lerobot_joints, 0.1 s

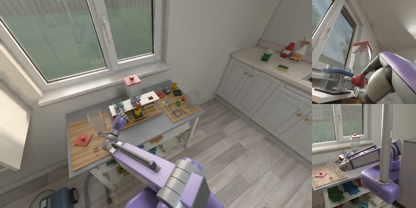R joints -19 62 37 -113 -84 147, 636 -14 197, 75 -59 -28, -6 -49 87, 13, tips 16 22 122, 16 67 123, 7 33 70, -8 29 64, -17 31 57. Torso joints 692. Base. Camera 22 125 874, 58 -41 -71, -58 -82 0
{"j1.pos": -19.1, "j2.pos": 62.3, "j3.pos": 36.7, "j4.pos": -113.3, "j5.pos": -83.6, "j6.pos": 146.9, "grip.pos": 13, "thumb_x.pos": 16.4, "thumb_y.pos": 22.3, "thumb_z.pos": 121.8, "index_x.pos": 16.1, "index_y.pos": 66.9, "index_z.pos": 122.9, "middle_x.pos": 6.8, "middle_y.pos": 32.8, "middle_z.pos": 70.1, "ring_x.pos": -7.7, "ring_y.pos": 29.1, "ring_z.pos": 63.7, "little_x.pos": -17.3, "little_y.pos": 31.0, "little_z.pos": 56.6, "t1.pos": 691.5, "forward.pos": 0.0, "left.pos": 0.0, "turn_left.pos": 0.0}

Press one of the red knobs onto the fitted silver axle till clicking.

{"j1.pos": -18.9, "j2.pos": 62.5, "j3.pos": 38.7, "j4.pos": -113.4, "j5.pos": -83.4, "j6.pos": 146.9, "grip.pos": 0, "thumb_x.pos": 18.2, "thumb_y.pos": 40.4, "thumb_z.pos": 116.8, "index_x.pos": 18.2, "index_y.pos": 49.1, "index_z.pos": 118.9, "middle_x.pos": 6.7, "middle_y.pos": 32.4, "middle_z.pos": 70.6, "ring_x.pos": -8.0, "ring_y.pos": 29.4, "ring_z.pos": 62.3, "little_x.pos": -16.7, "little_y.pos": 31.1, "little_z.pos": 57.5, "t1.pos": 691.5, "forward.pos": -0.1, "left.pos": 0.0, "turn_left.pos": 0.0}
